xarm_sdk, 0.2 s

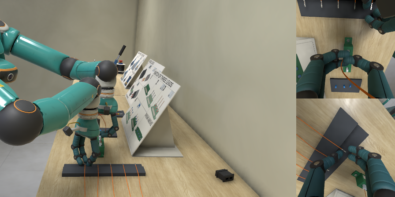R 428 -144 20, 1 0 -100, -65 76 0, 11, tips 0 -15 145, 12 14 146, -12 13 146. L 484 -40 63, 0 0 -100, -100 2 0, 0, tips 0 3 127, 12 0 129, -12 0 129. Base. Camera 421 -1020 435, 21 95 -22, 98 -19 9
right.set_servo_cartesian([428.3, -143.5, 19.8, -179.8, 0.5, -139.2])
right.set_gripper_position(74)
right.move_thumb(0.0, -14.5, 145.2)
right.move_index(11.5, 14.0, 146.0)
right.move_middle(-11.5, 13.2, 146.3)
left.set_servo_cartesian([483.6, -40.2, 62.8, -179.8, 0.0, -91.0])
left.set_gripper_position(0)
left.move_thumb(0.0, 3.2, 126.6)
left.move_index(11.5, 0.4, 129.4)
left.move_middle(-11.5, 0.3, 129.3)
base.move(0.0, 0.0, 0.0)

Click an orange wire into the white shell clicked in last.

right.set_servo_cartesian([429.2, -143.6, 19.3, -179.8, 0.4, -139.2])
right.move_thumb(0.0, -13.8, 145.0)
right.move_index(11.5, 13.7, 146.2)
right.move_middle(-11.5, 12.7, 146.4)
left.set_servo_cartesian([482.6, -38.4, 49.8, -179.8, 0.2, -90.9])
left.move_thumb(0.0, -7.8, 120.6)
left.move_index(11.5, 10.6, 122.8)
left.move_middle(-11.5, 9.6, 123.3)
base.move(0.1, 0.1, 0.0)
